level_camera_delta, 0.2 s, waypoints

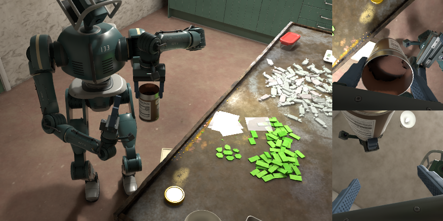R -170 746 950, 23 -93 29, -4 28 96, 110. L -48 697 951, -1 100 0, -100 -1 -5, 76. Camera 1060, 1 63 78, 100 -2 0

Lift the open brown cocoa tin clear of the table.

R502503498515500487500 L499498500500500500490
